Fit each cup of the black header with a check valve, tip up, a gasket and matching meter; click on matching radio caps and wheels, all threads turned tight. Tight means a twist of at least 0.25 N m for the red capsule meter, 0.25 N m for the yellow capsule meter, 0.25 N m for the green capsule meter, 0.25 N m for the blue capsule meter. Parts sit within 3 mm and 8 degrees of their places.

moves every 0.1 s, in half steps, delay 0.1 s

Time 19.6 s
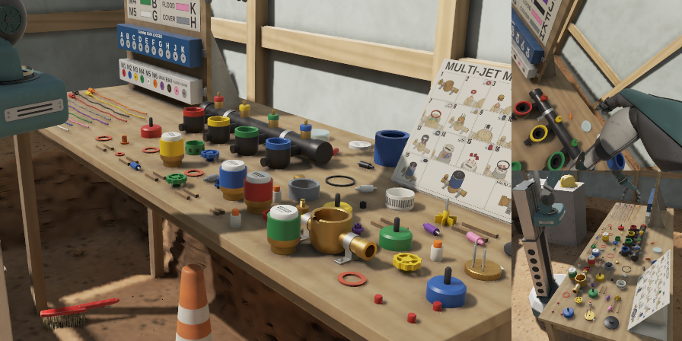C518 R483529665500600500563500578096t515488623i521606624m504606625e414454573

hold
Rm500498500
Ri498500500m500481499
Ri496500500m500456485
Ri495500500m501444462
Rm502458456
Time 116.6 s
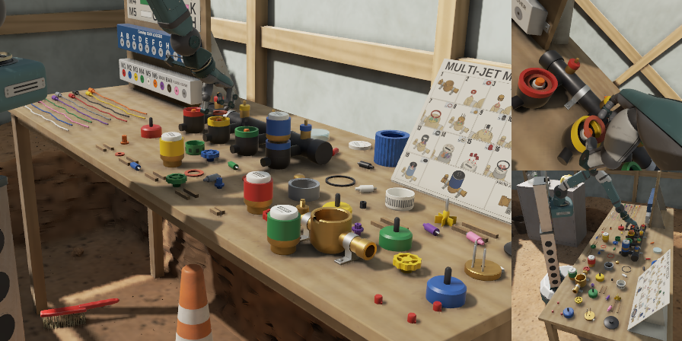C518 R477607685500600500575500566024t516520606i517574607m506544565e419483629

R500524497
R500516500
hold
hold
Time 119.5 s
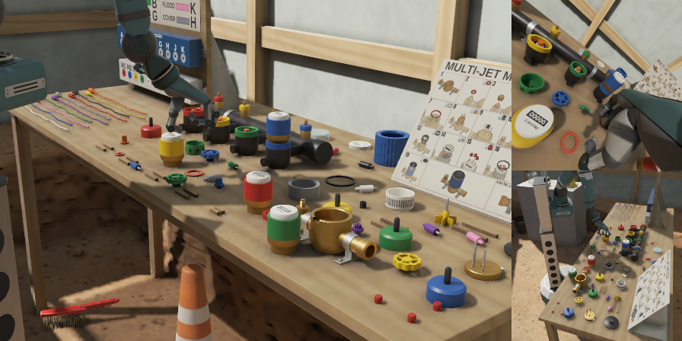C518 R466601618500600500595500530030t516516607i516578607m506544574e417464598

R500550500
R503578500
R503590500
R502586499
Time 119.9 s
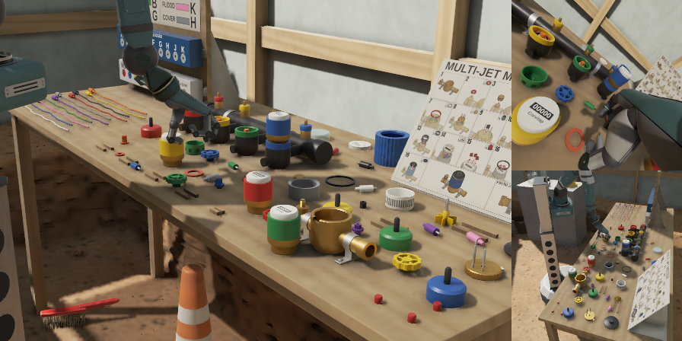C518 R466610618500600500595500530030t516516607i516578607m506544574e425471600

R499568498
R499546498
R500530500
hold
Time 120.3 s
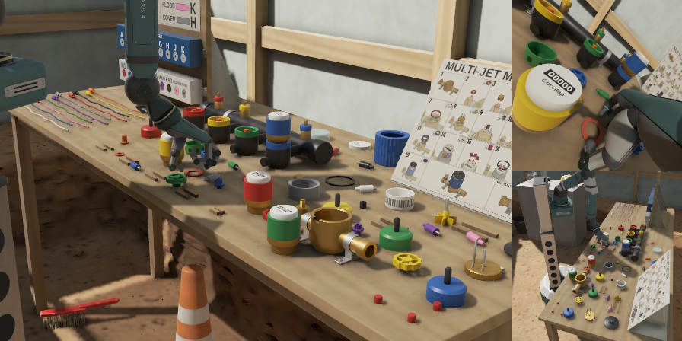C518 R466625617500600500595500530030t516516607i516578607m506544574e434484603

R500504500
hold
hold
Rt500505499i500495500
hold
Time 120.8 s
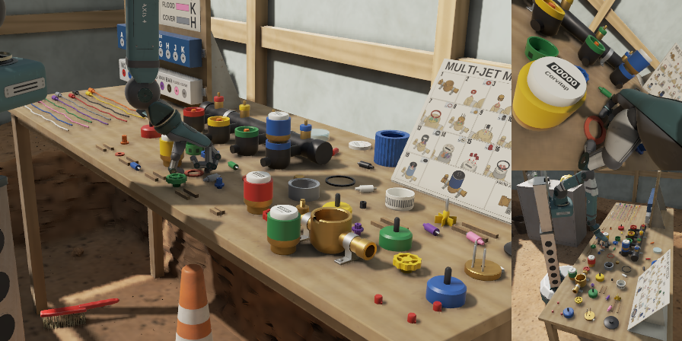C518 R466626617500600500595500530030t516516607i516578607m506544574e435486604

Ri501495500
Rt500501500i500500501
Ri500498500m500500499
Rt500502500i500497499m500500497
R499496498
R497484500500498500500t501503499i501496499m500500497
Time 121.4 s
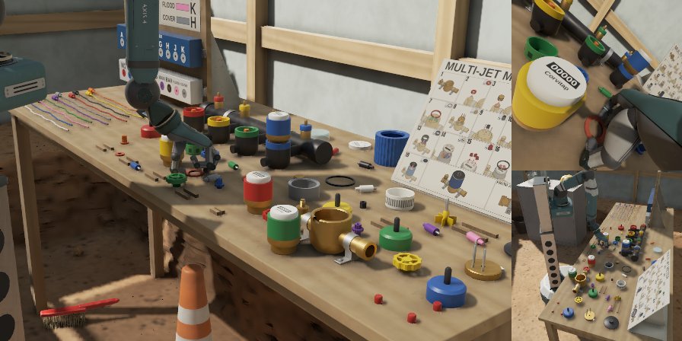C518 R466627617500600500595500530025t516519606i516574607m506544573e435486604

R500464500m500500497
R500442500m500500497
R502420503m500500497
R506402508500498500500
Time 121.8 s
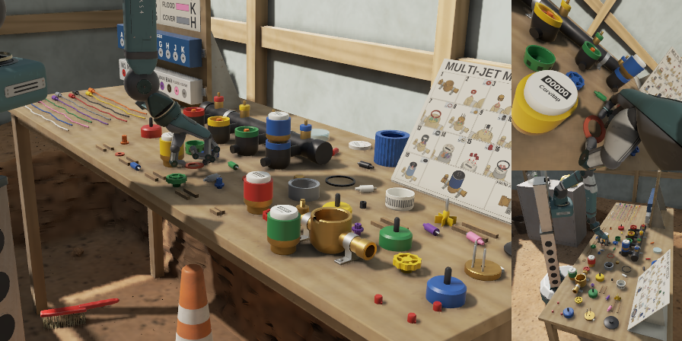C518 R466622617500600500595500531024t517520606i517574607m506544570e431480602

R519398526500494500500m500500497
R532410548500492500500
R549434571500488500500
R559464585500486500500
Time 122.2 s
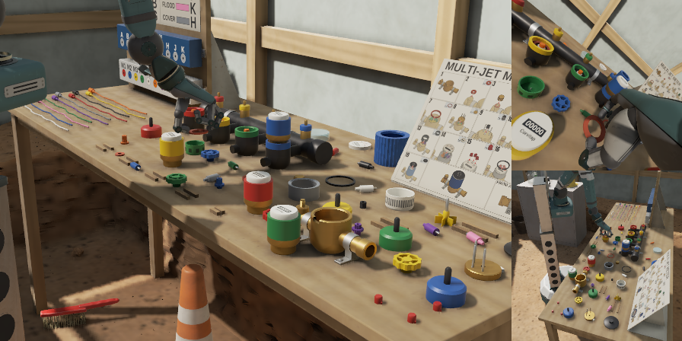C518 R470600622501600500594499534024t517520606i517574607m506544566e418464600

R567484592500486500500
R568496597501488502500
R565504596500488500500
R564514595500488500500
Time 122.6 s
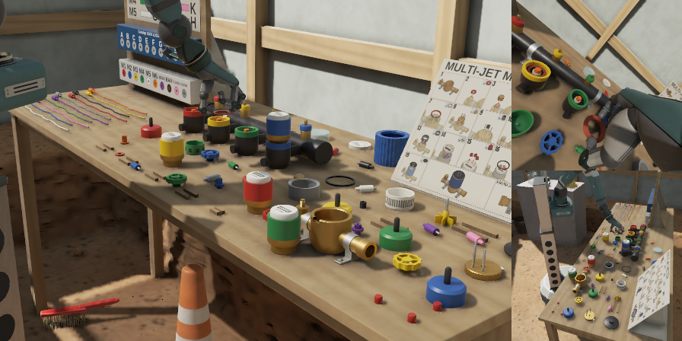C518 R483595640500600500590500543024t517520606i517574607m506544565e418467606

R557528582502490499500
R543544563502494499500
R525548538
R510540517
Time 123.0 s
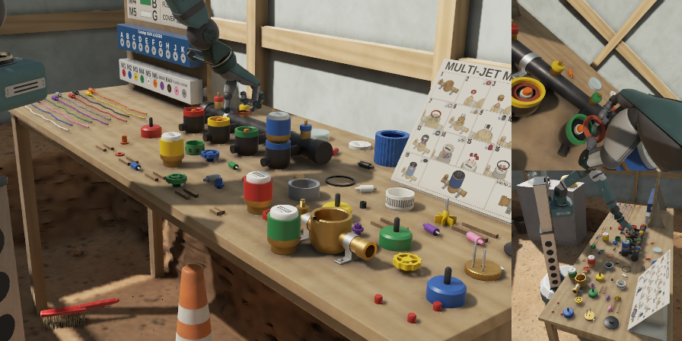C518 R494599656500600499588500548024t517520606i517574607m506544565e425477614

R502526506
hold
hold
hold
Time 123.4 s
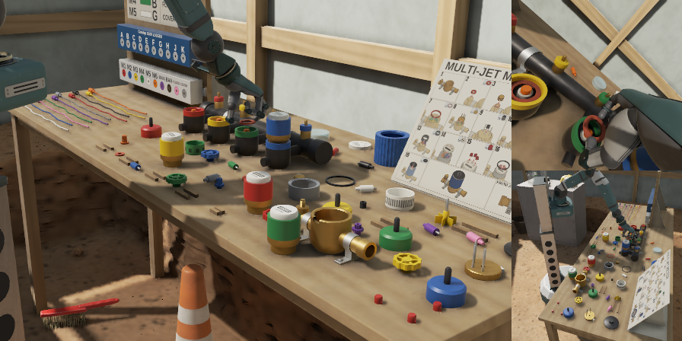C518 R496606659500600500587500549024t517520606i517574607m506544565e428483616

R502512496
R503524493
R501524494
R502516499
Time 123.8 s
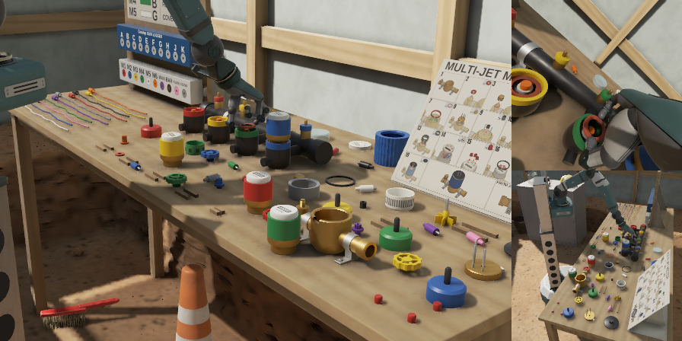C518 R496609659500600500587500549024t517520606i517574607m506544565e429484617

hold
hold
hold
Rt499501500i500498500
R500498500t499500500i500499500
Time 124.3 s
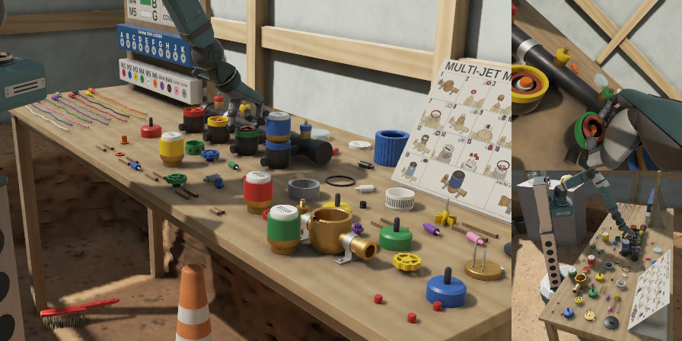C518 R497611658500600500587500549024t517520606i517574607m506544565e429486617

R500488500t499498501i500502500
R499474498t499497501i500503500
R500450497t500497500i499504500m500500501
R501428492500502500500m500500505
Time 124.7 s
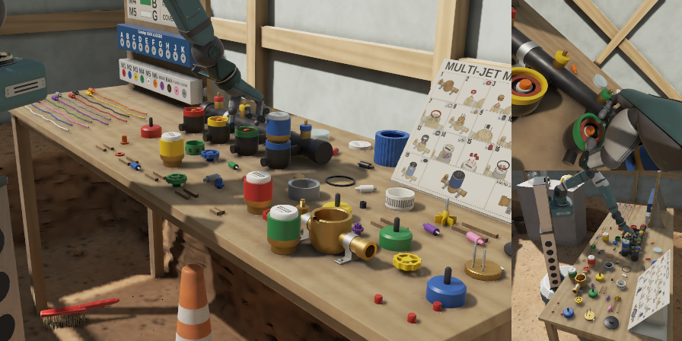C518 R496608658500600500587500549026t516518607i517575607m506544565e428484616

R502412469500506500500m500500506
R504412440500510500500t500499500m500500506
R506440406500516500500m500500504
R508476385498520501500m500500503
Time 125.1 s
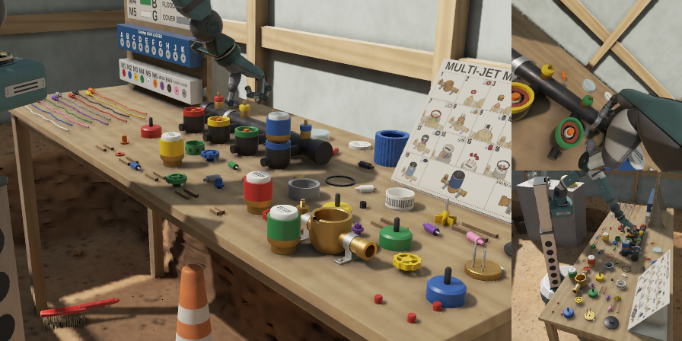C518 R497592652501600500589499545029t516516607i516578607m506543571e422472610

R510502374498524501500
R512514373500524500500
R511518371500526500500
R511518371500526500500
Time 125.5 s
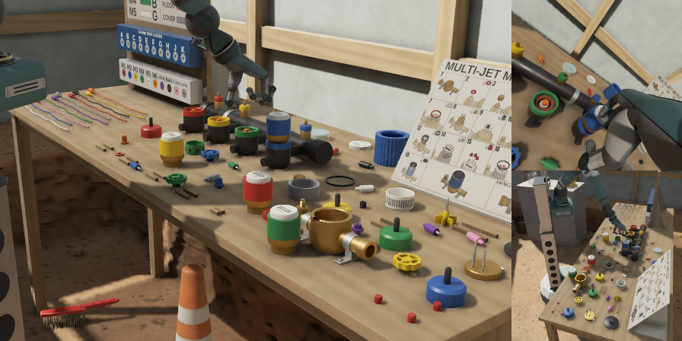C518 R498590628501600500595499531030t516516607i516578607m506543574e421467599

R511518369498526501500
R511518369498526501500
R511516369500526500500
R511516369499526498500
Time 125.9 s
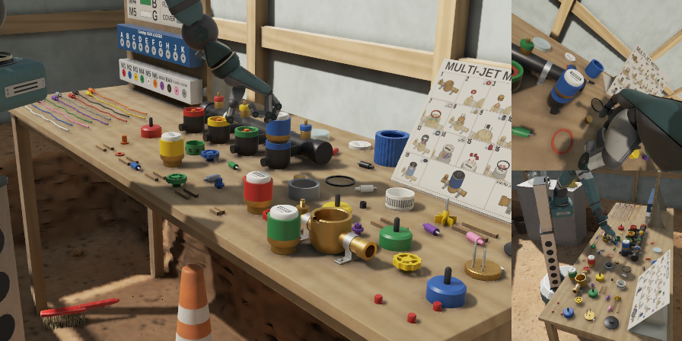C518 R500594603500600500599500513030t516516607i516578607m506543574e424468589

R509518370499526498500
R508518371498526501500
R508514388498522501500
R506512406500518500500
